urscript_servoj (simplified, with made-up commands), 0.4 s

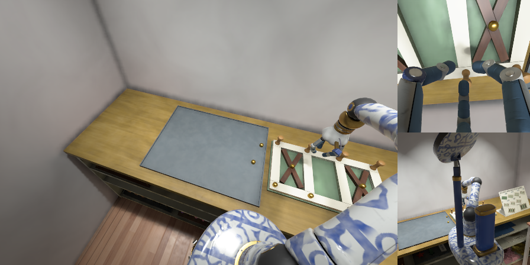R joints 46 52 43 77 -37 65 -52, 578 -203 144, 0 0 -100, 60 80 0, 30, tips 0 -23 146, 20 12 146, -20 12 146. Torso joints 577. Base. Camera 12 176 776, 60 21 -78, 33 -94 0
servoj([0.8111, 0.9027, 0.7553, 1.3485, -0.6394, 1.1352, -0.9029])
rq_move(201)
set_thumb([0.000, -0.023, 0.146])
set_index([0.020, 0.012, 0.146])
set_middle([-0.020, 0.012, 0.146])
set_torso([0.577])
set_base([0.000, 0.000, 0.0000])

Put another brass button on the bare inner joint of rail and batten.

servoj([0.6227, 0.8783, 0.7069, 1.3905, -0.5943, 1.0923, -0.5741])
set_index([0.019, 0.012, 0.146])
set_middle([-0.020, 0.011, 0.147])
